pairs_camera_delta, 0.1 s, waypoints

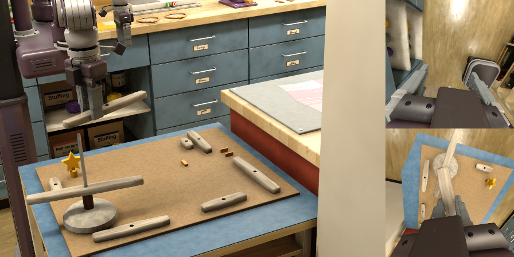R -230 -38 1296, 6 92 39, -74 -23 63, 26. L -293 -378 2433, 5 92 40, 40 35 -85, 94. Base. Camera 737, -5 -92 -40

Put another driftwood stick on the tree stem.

R: position x=-45 y=+21 z=-32 rotation rx=+0.1 ry=-0.4 rz=+0.2 grip=-26 | L: position x=+1 y=+0 z=+0 | base forward=+0 left=+0 turn_left=+0.0
